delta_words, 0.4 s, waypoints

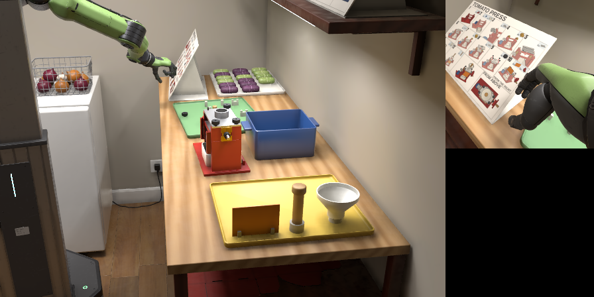R -267 636 2250, 15 93 33, 83 -30 47, 44, tips 15 17 124, 24 76 125, 7 77 125, -10 40 66. Base. Camera 763, 0 40 91, 100 1 0

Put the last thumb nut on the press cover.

R right 67 down 60 near 90 tipnear 12 ccw 24 tipleft 3 open 1t500500500i500500500m500500500r500500500 B500500500
